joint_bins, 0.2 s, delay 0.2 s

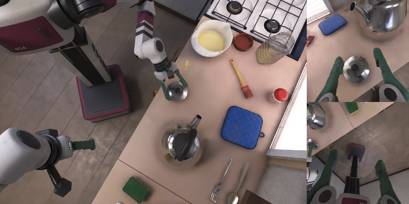R joints 112 -3 13 -154 115 -148, 495 82 1269, 0 0 -100, 0 -100 0, 100. L joints -33 47 131 0 -53 -120, 344 455 995, 73 29 -62, 41 -91 5, 81. Torso joints 847. Camera 540 298 1796, -21 6 -98, 26 97 0

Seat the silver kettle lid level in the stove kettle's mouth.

128 128 129 128 128 128 255 128 121 123 123 128 126 161 128
